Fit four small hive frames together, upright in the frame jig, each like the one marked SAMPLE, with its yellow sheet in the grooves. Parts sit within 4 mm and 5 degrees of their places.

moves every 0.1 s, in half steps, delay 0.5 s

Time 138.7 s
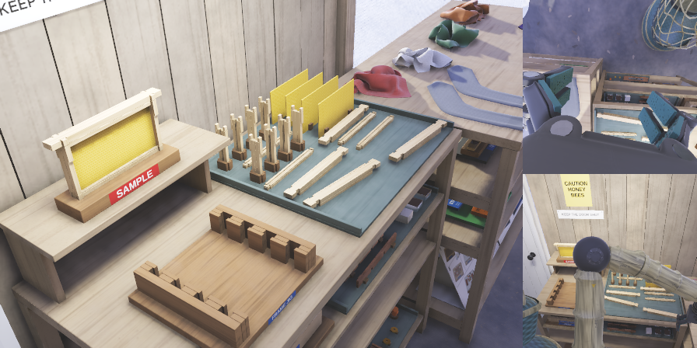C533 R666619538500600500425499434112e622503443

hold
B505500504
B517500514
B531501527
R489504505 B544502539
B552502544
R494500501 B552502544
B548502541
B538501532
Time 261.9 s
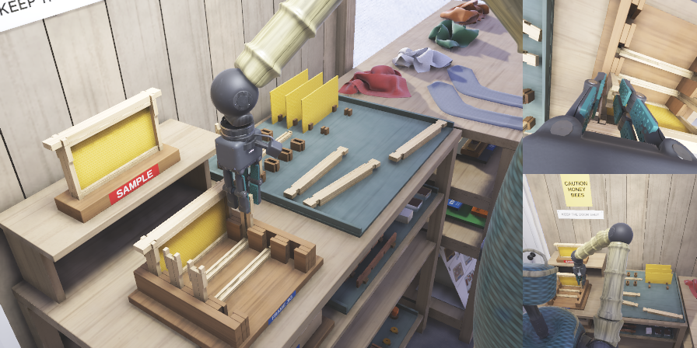C533 R481655466502600500441501419025e571525499

R560460557500472500500e581494554
R573488566500466500500e581508565
R572510573502464499500e576518569
R562520575502464499500e565528568
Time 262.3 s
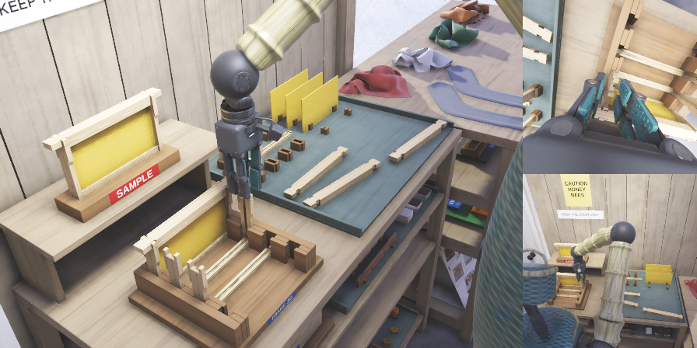C533 R483643468501600500444501417025e579521501

R547524577499464498500e554536563
R533526579499464498500e546540559
R520524581502462499500e535544555
R511524585502462499500e530546552
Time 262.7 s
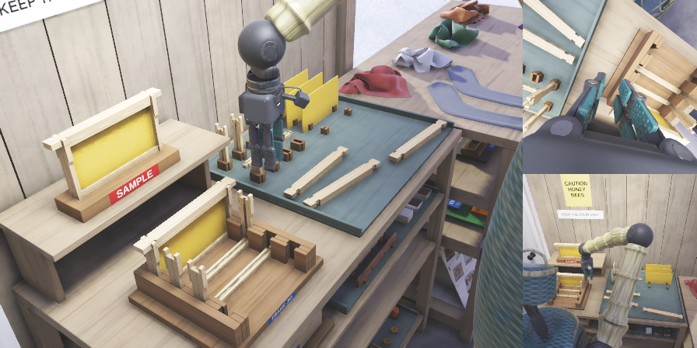C533 R498639482501600500465500406025e597522515

R504524583502464499500e523546547
R498526584502464499500
R490524587502462499500
R486524587500464500500
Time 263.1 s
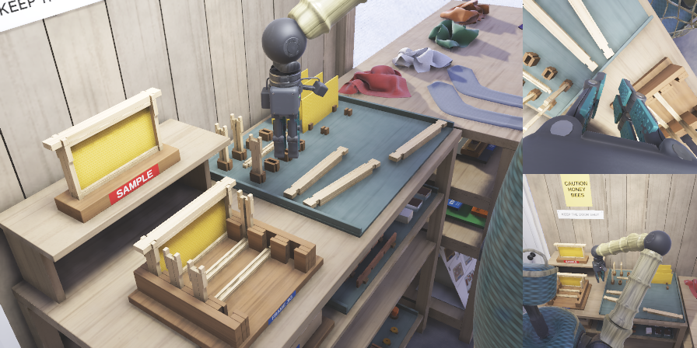C533 R506644499502600500493500400025e607530528

R485524585500464500500
R481524587503464501500e501548532
R481524587503464501500
R481526587501464502500
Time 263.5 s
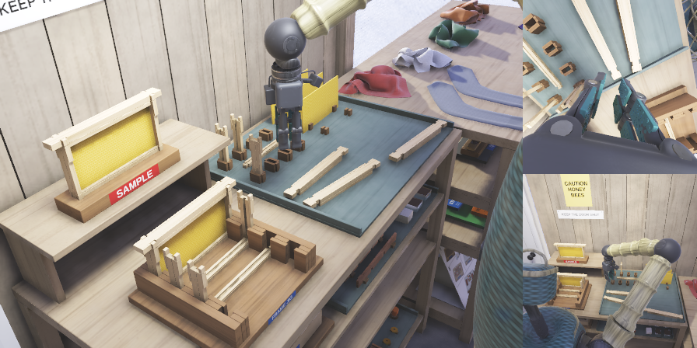C533 R506650518502600500521499402025e611541538

R481526587503462501500
R481528585502462499500e489548520
R481532585500464500500e487552521
R483540586501464502500e485552520
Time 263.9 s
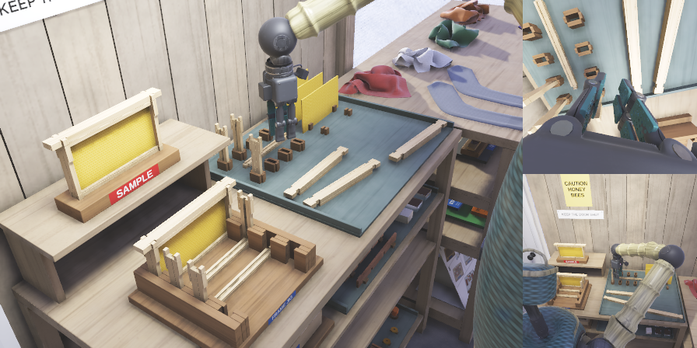C533 R502655537503600500546498411025e612551545

R486544572503470501500e483544516
R490550546503480501500
R492544521503490501500
R496532506
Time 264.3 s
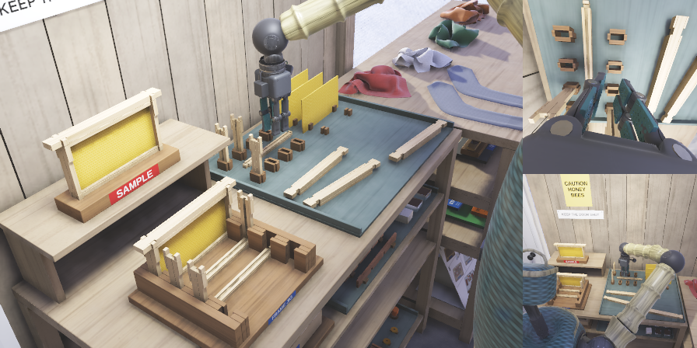C533 R498661556503600499569497428025e609562549

R497518499
R499510498501500502500
hold
R501500497500500500500
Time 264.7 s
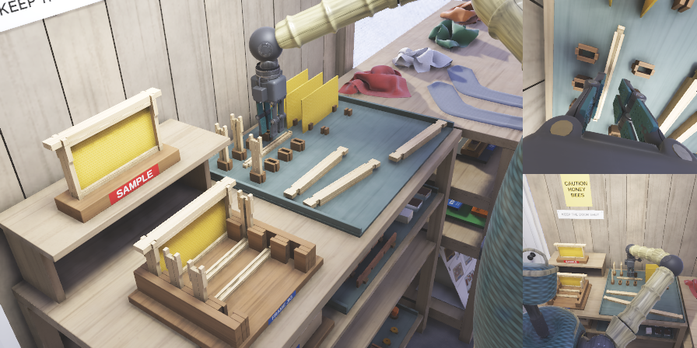C533 R496672567503600500580497440025e606570552

hold
hold
hold
R500502500
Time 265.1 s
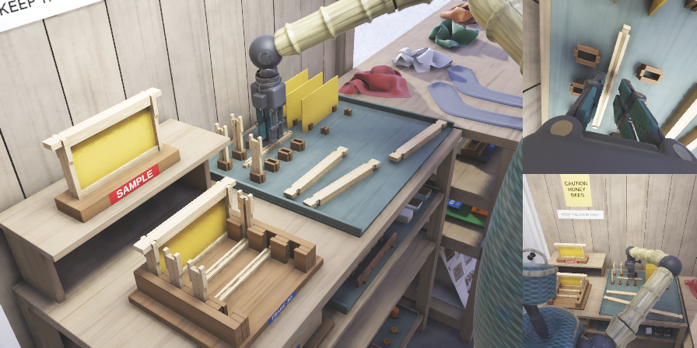C533 R496675567502600500580498441025e605571552

R500506500
R499514498
R499520498
R500522500
R500520500
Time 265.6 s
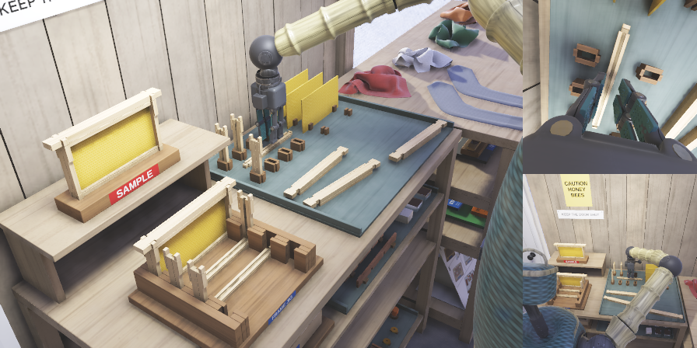C533 R496675567503600500580498440025e605571552

R499518498e500514504
R499516498
hold
hold
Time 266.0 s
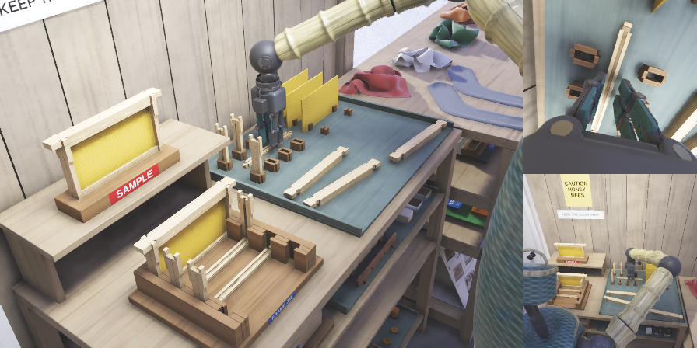C533 R496679567503600500580498440025e604573553

R499500498500498500475
hold
R499500498500500500500
hold
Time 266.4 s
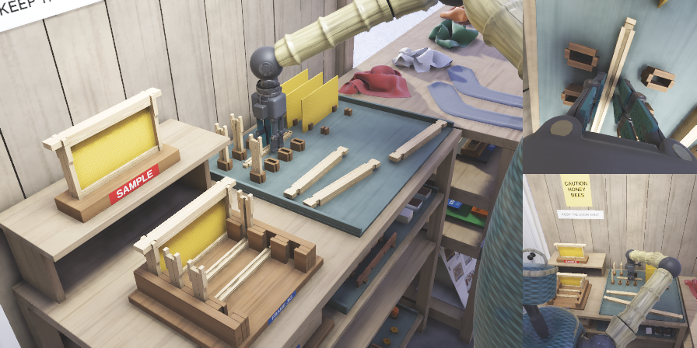C533 R496682567503600500580498440025e603575553

hold
hold
R502486499
R502470499
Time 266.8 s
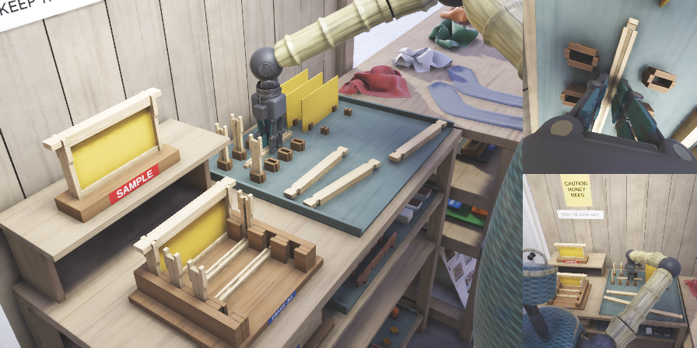C533 R496682567503600500581498441017e603575553

R499444498
R498422495e514468492
R495402489e517460488
R495398483e513456485
R490396472e508454483
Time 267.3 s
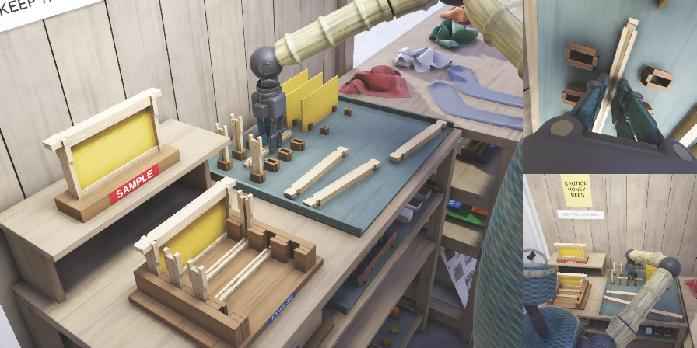C533 R496679567503600500581498441017e604573553

R487400460e502454479
R481414443e494456476
R474430426e484460474
R469458411e473466475
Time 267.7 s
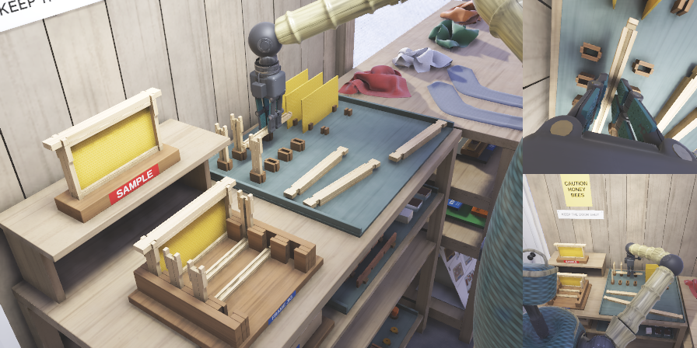C533 R495660565502600500581498441017e608565551

R467480401500500500500e467472475
R472498397e468478477
R477500394e470480476
R485500393e473478475
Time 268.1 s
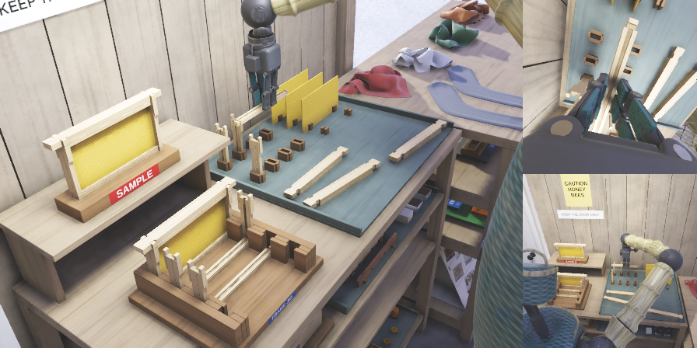C533 R491642554502600501581498441017e607555546

R492500392e476476476
R495502391e476476476
R498504392e475476474
R503502392e477478473
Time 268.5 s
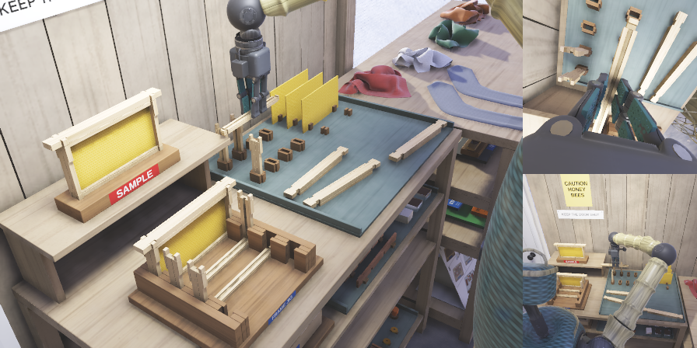C533 R485640531502600501581499441017e600550540

R506500390e476476471
R509502391e475474467
R510502393e472476466
R510502393e471476465
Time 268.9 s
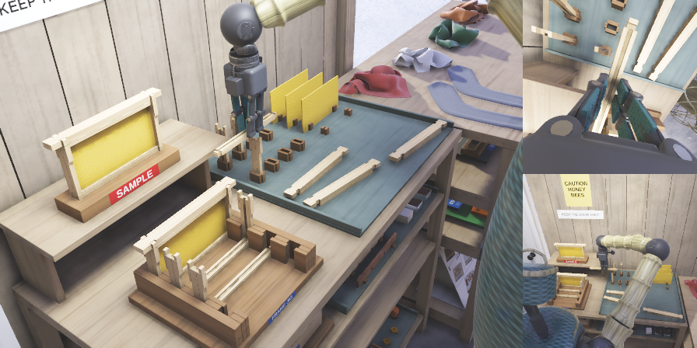C533 R484640508502600502581499441017e594544534

R510502393e470476461
R511502390498500501500e467478460
R511502390e465478456
R511506392e462480453
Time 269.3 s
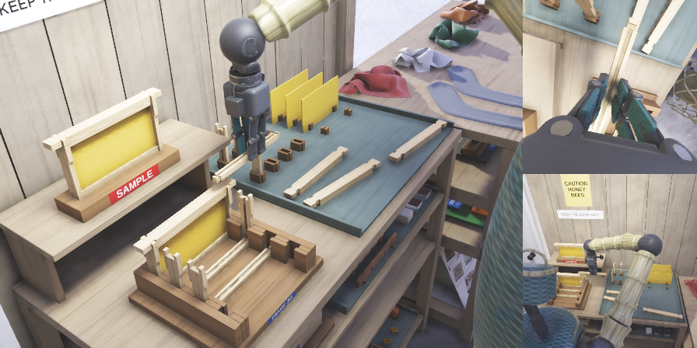C533 R486641485502600502581499441017e588539527

R510512395e458484451
R511522397e453488449
R511534401e451494447
R510552413e445504450
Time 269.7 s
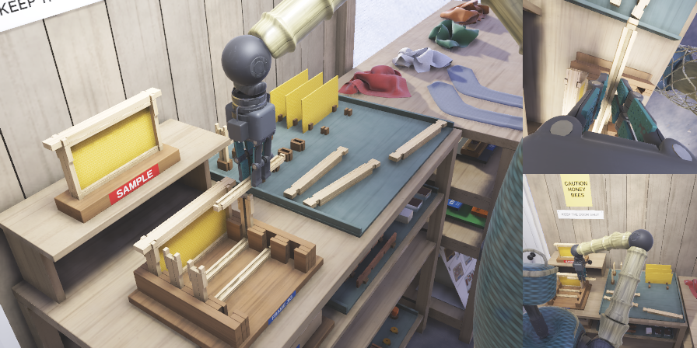C533 R488641461501600502580500441017e581533517

R507566431e444514457
R502570460e452520471
R500562485e465522485
R501544497e479518496
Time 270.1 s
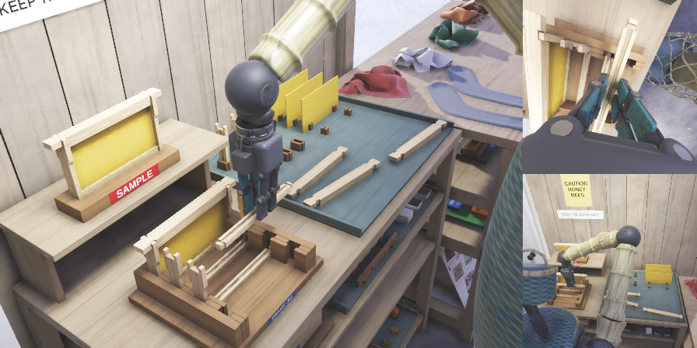C533 R490646439501600502580500441017e571530505

R503528501e486510498
R500514500e493504499
Re497502499
R500502500
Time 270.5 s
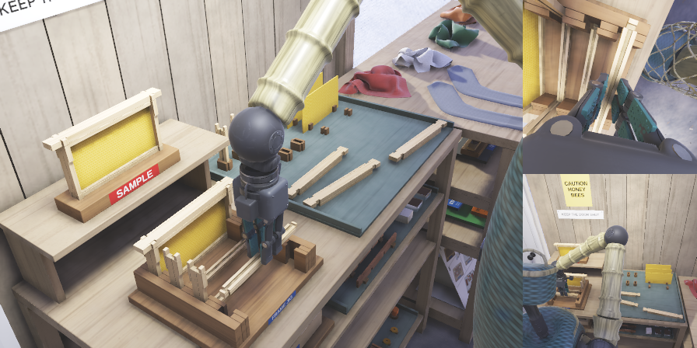C533 R491660429502600502580500441017e561534498

hold
hold
hold
hold
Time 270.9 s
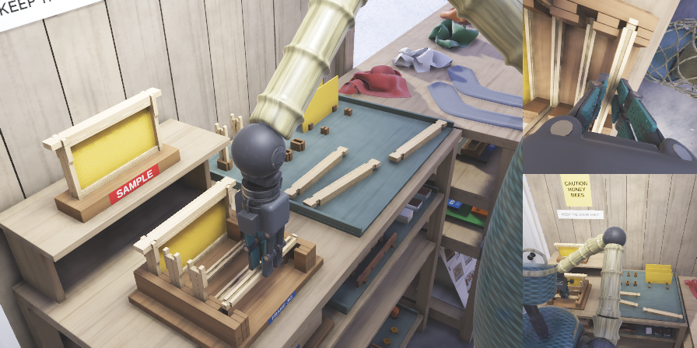C533 R491664429501600502581500441017e559535498

R498504501
R498510501
R499514498
R499518498
R500522500
R500534500
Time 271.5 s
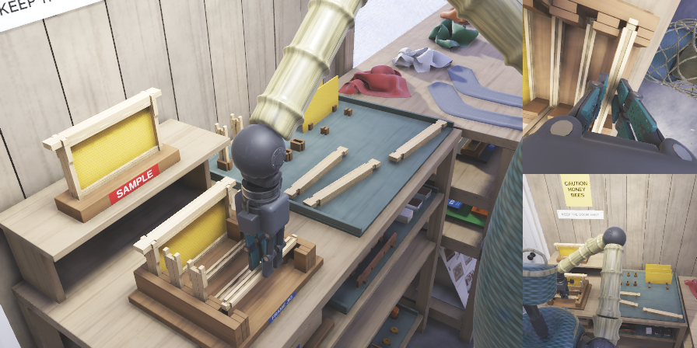C533 R491665429501600502581500441017e558535498

R500544500e479522496
R500540500
R500528500
R502520499
